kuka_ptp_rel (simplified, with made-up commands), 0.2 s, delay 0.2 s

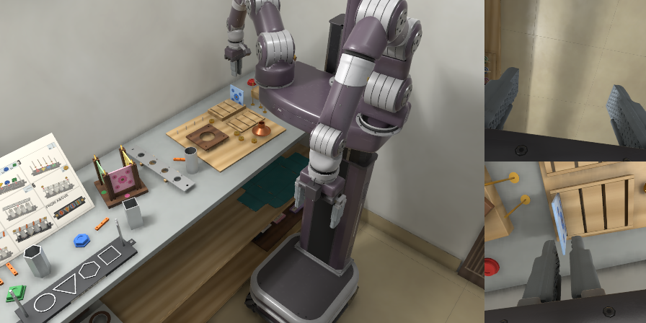R joints 123 56 24 63 0 38 -29, -206 -599 194, 1 0 -100, 100 -7 0, 16. L joints 3 10 34 106 0 30 -3, 385 207 334, 0 0 -100, 0 100 0, 94. Torso joints 905. Base. Camera 1039 544 1108, -57 -51 -65, -66 75 -1

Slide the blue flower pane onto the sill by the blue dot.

R: PTP_REL {A1 0.11, A2 2.96, A3 -0.72, A4 -2.37, A5 0.10, A6 0.28, A7 -0.19}
R: GRIP(25.8)
L: PTP_REL {A1 -0.13, A2 -0.26, A3 0.03, A4 0.25, A5 -0.06, A6 -0.07, A7 0.19}
